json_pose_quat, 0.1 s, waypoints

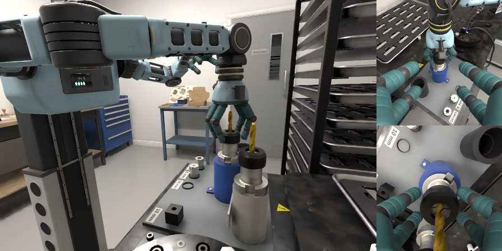R 560 1 186, 0 0 -100, 80 60 0, 45, tips 19 -30 131, 19 31 131, -19 30 131, -19 -31 131. L 468 150 367, 44 -70 -56, -85 -53 0, 49, tips 19 32 131, 19 -33 131, -19 -33 131, -19 32 131. Base. Camera 626 -464 325, -35 91 -24, 94 35 -4
{"right": {"position": [0.560, 0.001, 0.186], "rotation": [0.001, 0.448, 0.894, -0.001], "gripper": 0.045, "thumb": [0.019, -0.030, 0.131], "index": [0.019, 0.031, 0.131], "middle": [-0.019, 0.030, 0.131], "ring": [-0.019, -0.031, 0.131]}, "left": {"position": [0.468, 0.150, 0.367], "rotation": [0.226, 0.775, -0.427, 0.408], "gripper": 0.049, "thumb": [0.019, 0.032, 0.131], "index": [0.019, -0.033, 0.131], "middle": [-0.019, -0.033, 0.131], "ring": [-0.019, 0.032, 0.131]}, "base": [0.000, 0.000, 0.000]}

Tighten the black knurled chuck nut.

{"right": {"gripper": 0.039, "thumb": [0.019, -0.025, 0.131], "index": [0.019, 0.027, 0.131], "middle": [-0.019, 0.025, 0.131], "ring": [-0.019, -0.026, 0.131]}, "left": {"rotation": [0.223, 0.775, -0.428, 0.408], "thumb": [0.019, 0.033, 0.131]}}
